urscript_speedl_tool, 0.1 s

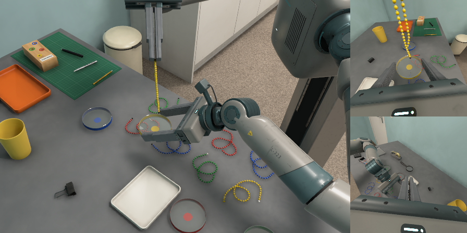R -27 457 622, 6 58 -81, -100 0 -8, 3. L -25 684 615, -74 56 36, 43 0 90, 89. Camera 780, 3 73 69, 100 -4 0

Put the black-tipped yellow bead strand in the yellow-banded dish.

speedl(in_tool([-0.041, 0.003, 0.031, 0.00, 0.00, 0.00]), a=5) # right
rq_move(248) # right
speedl(in_tool([0.000, 0.000, 0.000, 0.00, 0.00, 0.00]), a=5) # left
rq_move(89) # left
